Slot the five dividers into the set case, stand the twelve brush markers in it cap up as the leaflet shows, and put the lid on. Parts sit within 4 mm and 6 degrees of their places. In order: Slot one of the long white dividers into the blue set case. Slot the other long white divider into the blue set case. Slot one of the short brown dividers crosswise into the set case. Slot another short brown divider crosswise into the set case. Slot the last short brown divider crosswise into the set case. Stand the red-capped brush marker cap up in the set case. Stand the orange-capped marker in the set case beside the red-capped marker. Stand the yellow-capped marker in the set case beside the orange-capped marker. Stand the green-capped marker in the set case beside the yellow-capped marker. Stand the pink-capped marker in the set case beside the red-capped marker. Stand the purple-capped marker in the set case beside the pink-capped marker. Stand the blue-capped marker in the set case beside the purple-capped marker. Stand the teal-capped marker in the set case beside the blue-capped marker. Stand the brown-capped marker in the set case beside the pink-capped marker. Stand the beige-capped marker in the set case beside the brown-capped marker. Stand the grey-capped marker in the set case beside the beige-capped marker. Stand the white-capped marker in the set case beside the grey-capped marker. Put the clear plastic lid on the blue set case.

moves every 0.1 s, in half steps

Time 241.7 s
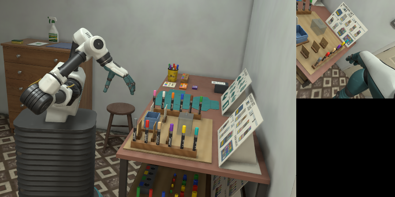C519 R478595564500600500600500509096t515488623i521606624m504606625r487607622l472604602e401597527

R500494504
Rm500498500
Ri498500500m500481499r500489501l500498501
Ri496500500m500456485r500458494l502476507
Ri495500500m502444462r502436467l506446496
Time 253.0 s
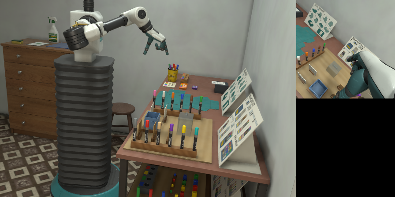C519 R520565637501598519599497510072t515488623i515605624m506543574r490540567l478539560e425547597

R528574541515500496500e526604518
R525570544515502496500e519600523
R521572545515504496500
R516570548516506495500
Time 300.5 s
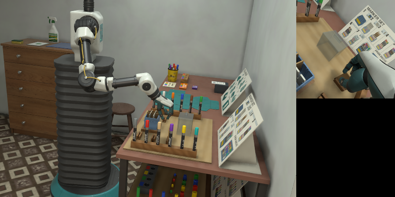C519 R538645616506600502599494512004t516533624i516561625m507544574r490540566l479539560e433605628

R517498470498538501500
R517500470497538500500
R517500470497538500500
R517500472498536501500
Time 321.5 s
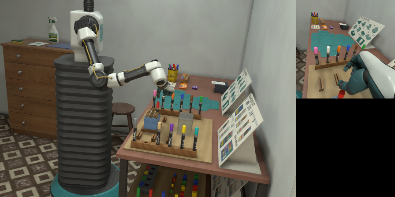C519 R534628662481588543576485564015t516526624i515568625m507543570r490541562l479539556e449605637

R554496600502500499500m500500502
R554496600502500499500m500500502r500500502
R551496599502500499500l501500501
R550496597502500499500
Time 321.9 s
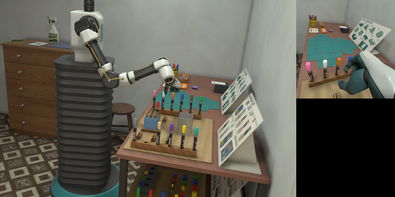C519 R546628683481587545575484564015t515526625i515568625m506543574r490540565l478539559e461608658

R546500593502500499500r500501501
R542506583
R526522563
R510534540
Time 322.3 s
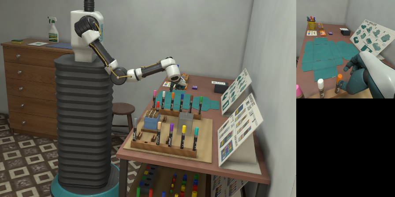C519 R554631700481587546575483564015t515526625i515568625m506543574r490540566l479539559e469606673

R498538521
R496532511
R496520505
hold
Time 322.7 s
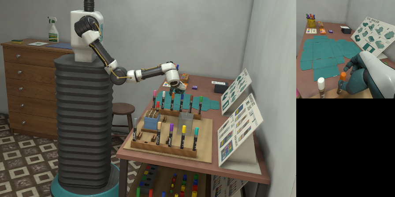C519 R554638702481587546575483564015t515526625i515568625m506543574r490540566l479539559e468607675

hold
hold
Rt500505500i500496500
hold
Rt500505500i500496500
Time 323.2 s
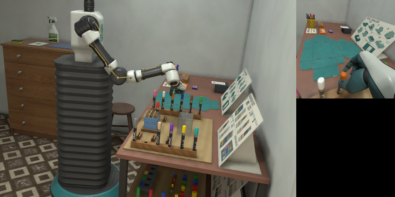C519 R554638703481587546575483564010t515529625i515566625m506543574r490540566l479539559e468607675

Rt499505500i500495500
Rt499504500
Rt499505500i500495500
Rt500503499i500497499
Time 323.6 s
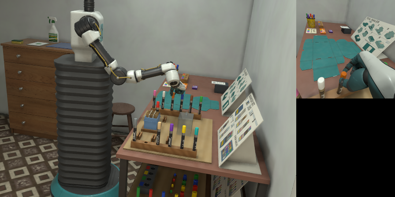C519 R554638703481587546575483564005t515533625i515562626m506543574r490540566l479539559e468607675

Rt501509497i501491497m500500498r500500499l500501499
Rt502515495i503485495m500500497r500500497l500500497
Rt502517494i503484494
R497488502t502517494i503483494m500500497r500500497l501500497
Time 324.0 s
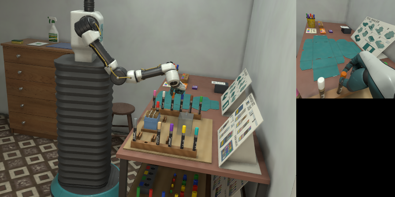C519 R554638703481587546575483564003t515534624i516561625m506543572r491540563l479539557e468607675

R497472502m500500497r500500497l501501497
R497454502m500500497
R498438501m500500497r499500497l500500498
R490436490m500500497r499500497l500500498
